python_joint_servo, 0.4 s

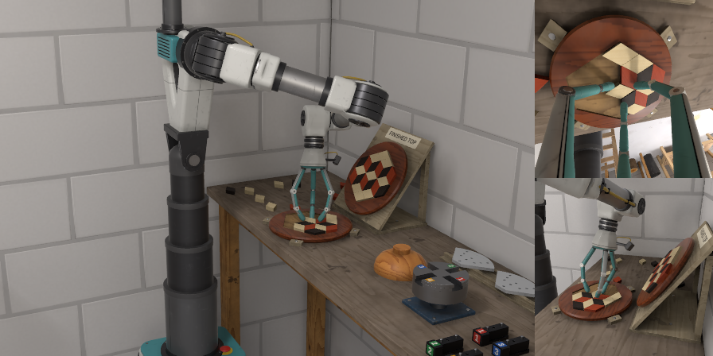R joints 73 36 -103 108 -107 88 16, 338 -142 837, -14 -24 -96, -48 -83 28, 43, tips 0 -28 199, 24 14 200, -24 14 200. Torso joints 444. Base. Camera -618 -1912 1596, 40 87 -30, 91 -42 0
arm.servo_j([1.279, 0.634, -1.806, 1.887, -1.864, 1.542, 0.280])
arm.gripper.move(0.043)
arm.move_thumb(0.000, -0.028, 0.199)
arm.move_index(0.024, 0.014, 0.200)
arm.move_middle(-0.024, 0.014, 0.200)
torso.move(0.444)
base.move(0.000, 0.000, 0.000)

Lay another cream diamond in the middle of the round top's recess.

arm.servo_j([1.279, 0.644, -1.808, 1.897, -1.868, 1.540, 0.281])
arm.move_index(0.024, 0.015, 0.200)
